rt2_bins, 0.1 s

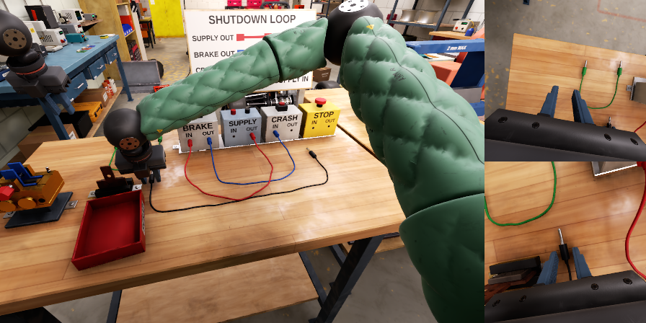R 704 71 16, 34 -2 -94, -7 -100 0, 28. L 879 272 181, 32 -6 -95, -17 -98 0, 27. Camera 148 -24 441, 77 -25 -59, -31 -95 1

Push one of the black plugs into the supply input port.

0 128 128 128 128 128 128 255 128 128 128 128 128 128 192
